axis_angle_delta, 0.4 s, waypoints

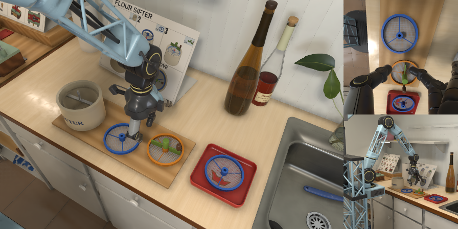R 569 -77 114, -1 -1 -100, 100 5 -1, 44, tips 0 -34 176, 30 124 157, 0 33 178, -30 124 157. Camera 157 -358 770, 59 27 -76, 46 -89 4

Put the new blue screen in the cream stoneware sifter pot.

position: -1.2 7.8 -3.0; rotation: 0.42 0.06 0.91 1.2; gripper: 4.4; thumb: 0.0 0.1 0.0; index: 0.0 0.0 0.0; middle: 0.0 -0.1 0.0; ring: 0.0 0.0 0.0
